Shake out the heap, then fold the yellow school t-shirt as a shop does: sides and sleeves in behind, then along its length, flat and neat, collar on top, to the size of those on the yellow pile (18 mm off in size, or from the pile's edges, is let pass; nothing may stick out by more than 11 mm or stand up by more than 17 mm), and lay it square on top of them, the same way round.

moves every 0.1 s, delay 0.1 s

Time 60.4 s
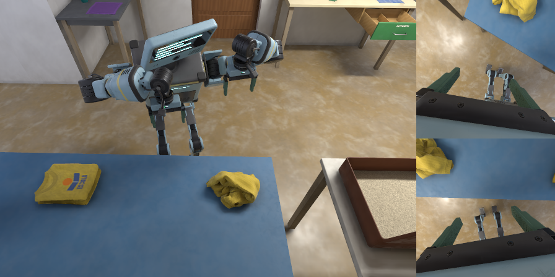C549 R457684430500600500403500477110e385652445 L531671466499600500403499475110e574653519

hold
B504501497
B513505491
B526509482
B538513474
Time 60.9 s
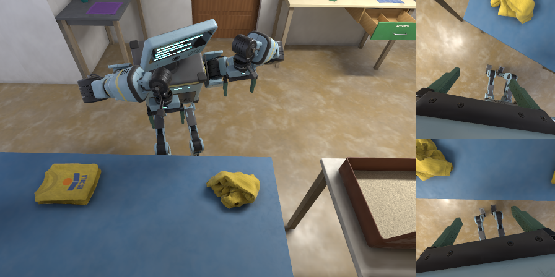C549 R456683427500600499402500478110e385652444 L531670462499600499403499477110e575653516

B548516467
B554518463
B557519461
B557518461
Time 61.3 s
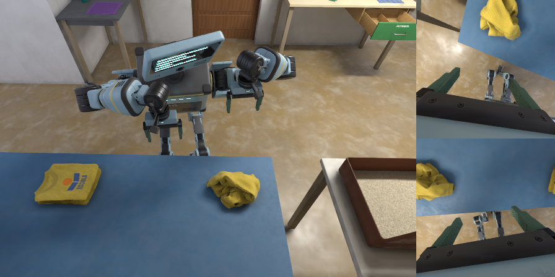C549 R455684406500600499401500489110e386652432 L534671433499600500401499487110e581653485

B553517464
B545515469
B536512475
B524508482
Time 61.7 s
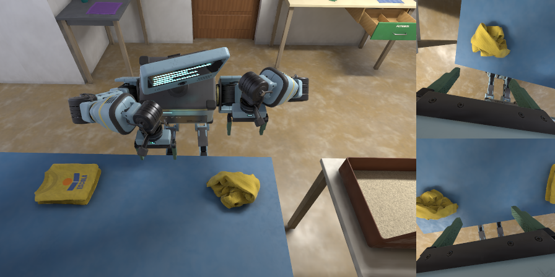C549 R451684384500600500400500499110e385652417 L532671403499600500400499498110e586653449

B511504491
hold
hold
hold
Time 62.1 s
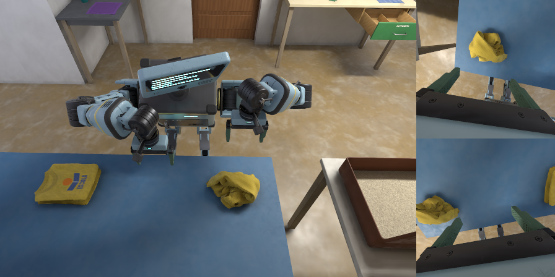C549 R450684381500600500400500502110e384652413 L531671398499600500400499500110e586653438

hold
hold
hold
hold
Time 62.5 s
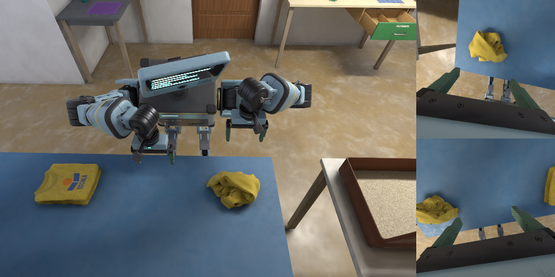C549 R450684381500600500400500502110e384652414 L531671398499600500400499500110e586653438

R514517505499503494460
R529533510497507487460
R533539512497508485460
R533537512497508485460e490518494
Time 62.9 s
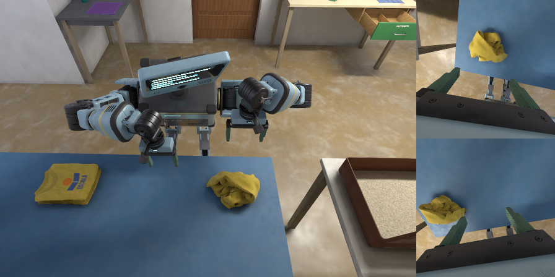C549 R458693383512599496401512508080e382656412 L531671398499600500400499500110e586653438

R533538512497508484471e492518494
R533537512497508484500e494520493
R533537512497508484500e498519493
R533538512497508485500
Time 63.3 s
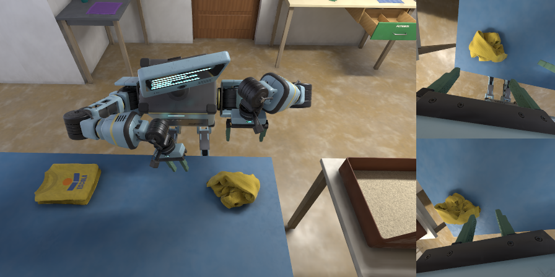C549 R472710388533594489408535519044e379664409 L531671398499600500400499500110e586653438

R533537511497508485500
R533536511497508484500
R533537512497508484500
R530534512497508486500
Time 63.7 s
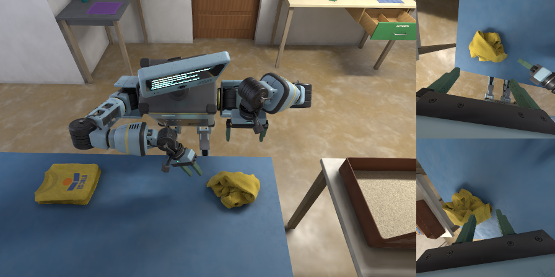C549 R487726393552583480421555527044e381673405 L531671398499600500400499500110e586653438

R519520507498505491500
R507507502
R500501500
hold
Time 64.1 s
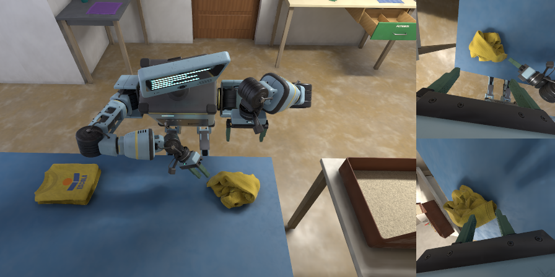C549 R494734396559577475430564530044e385681403 L531671398499600500400499500110e586653438

R500501499
R503507497e505502499
R507514495e508507497
R508516494e509509497
R508516493e507511497
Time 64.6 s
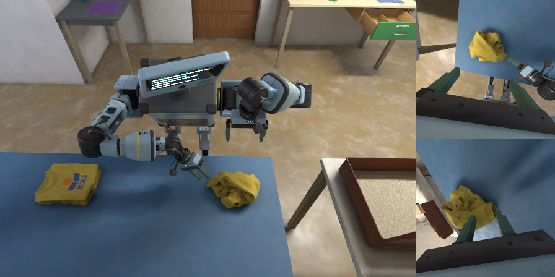C549 R495737395559577475429564530044e387683402 L531671398499600500400499500110e586654438

R508516493e509509498
R508517494e510510498
R509509494
R510504495
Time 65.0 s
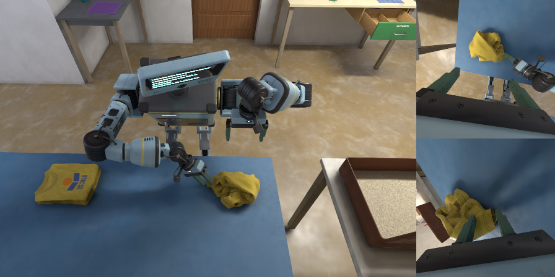C549 R499744392559577475429564530044e391687401 L531670398499600500400499500110e586653438

R512501495
R511502495
R507502497
hold
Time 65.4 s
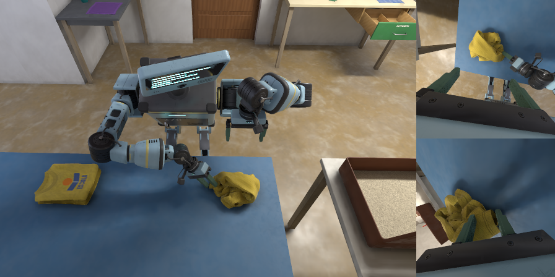C549 R503745390559577475429564530044e395688400 L531671398499600500400499500110e586653438

hold
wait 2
R502502499500500499490
R502502499500500499490
R501502500500500499490
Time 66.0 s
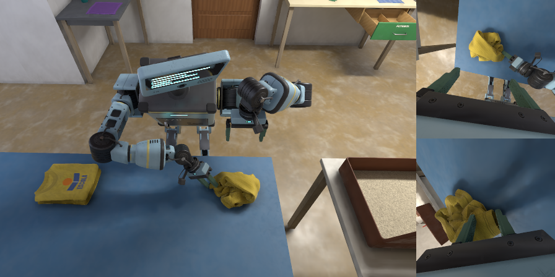C549 R503745389558577475429564531039e396688400 L531671398499600500400499500110e586653438

R500501500500500499490
R499501500500500500490
R500501500500500500490
R500501500500500500491
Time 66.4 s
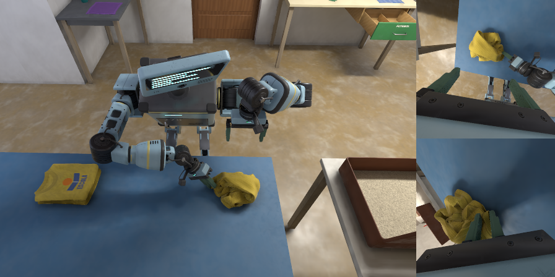C549 R504746389559577475430564531019e396689400 L531671398499600500400499500110e586653438

R500501500500500500493
R500501500500500500495
hold
hold
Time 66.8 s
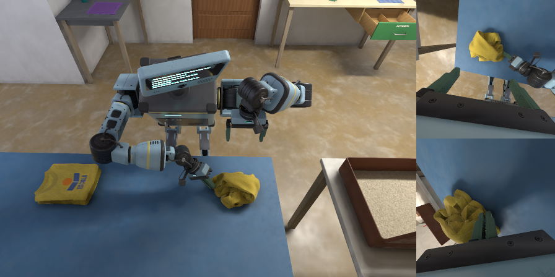C549 R503746389559577475430564531004e396689400 L531671398499600500400499500110e586653438

hold
hold
R500500500500500500490
R498492500501500500500
R494473499503502500500
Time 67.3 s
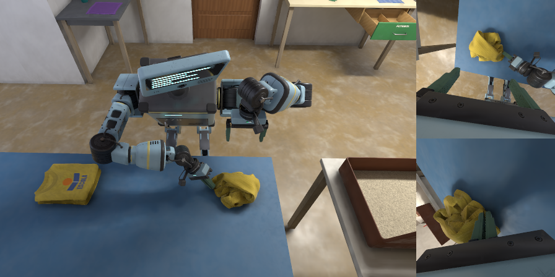C549 R503746389559577475430564531003e396689400 L531671398499600500400499500110e586653438

R490457498506503501500e490471504
R489451498507503501500e489469505
R490451498507504500500e490474506 Le500501500
R490451498507504500500e491476507
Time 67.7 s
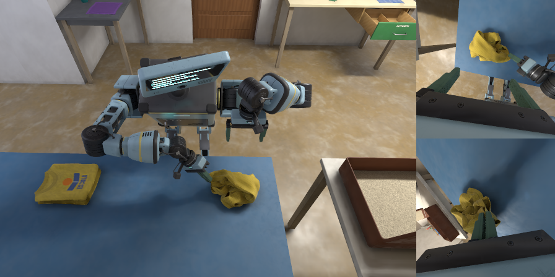C549 R499727389558579479431561539003e392680402 L531671398499600500400499500110e586653438

R486454497506504500500
R477461493502505499500
R469466490499506498500
R465468490498506498500
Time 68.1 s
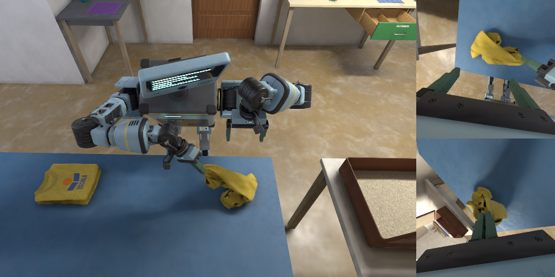C549 R491708387557580479435559548003e385671405 L531671398499600500400499500110e586654438

R466468490498506499500e470487514
R466468489498506499500e472485516
R466468489498506499500
R466469489498506498500
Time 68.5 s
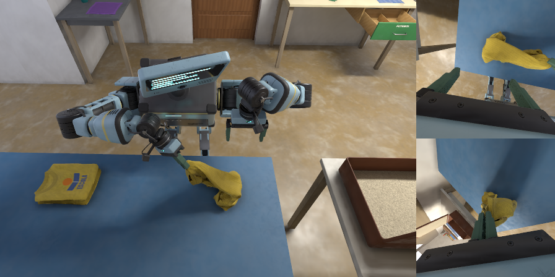C549 R476694382557577472441562551003e372665411 L531671398499600500400499500110e586653438

R466468489498506498500
R466467490498507499500
R466468490498507499500
R466468490498506498500
